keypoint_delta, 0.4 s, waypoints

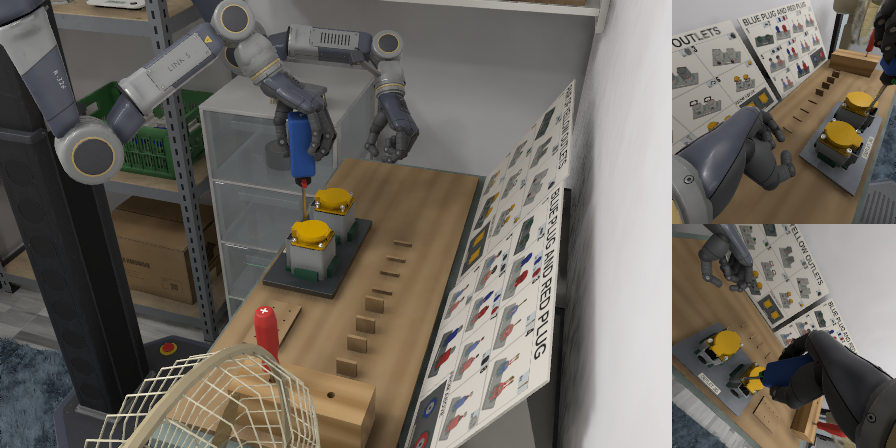R -64 497 978, -4 97 -23, 100 2 -10, 39, tips 15 19 124, 21 71 125, 5 75 126, -14 75 121, -28 67 109. L 78 600 1129, -39 87 -31, -62 0 79, 6, tips 18 -32 107, 18 -62 108, 6 -44 74, -10 -40 66, -22 -39 59. Base. Camera 743, -1 55 83, 100 1 0

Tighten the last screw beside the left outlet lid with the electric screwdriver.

R490495500534501488499500514t509529492i499487497m499489497r501496499l499500500 L500500500502500497497500504t500500500i500500500m500500500r500500500l500500500 B500500500
